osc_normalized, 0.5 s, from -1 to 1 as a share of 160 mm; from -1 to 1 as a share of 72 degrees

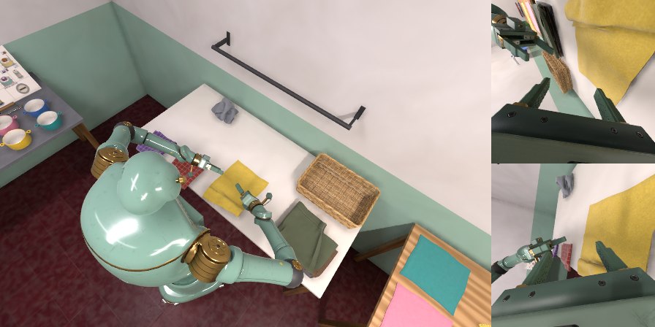R 419 -75 159, 37 85 -38, 36 -50 -79, 83. L 425 95 144, 40 -82 -42, 33 55 -77, 84. Base. Camera -13 -366 1288, 43 29 -86, 64 -77 6

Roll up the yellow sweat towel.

[-0.090, 0.009, -0.050, -0.049, -0.230, 0.161, -0.58, -0.120, -0.030, -0.030, 0.045, -0.219, -0.172, -0.53, 0.000, 0.000, 0.000]
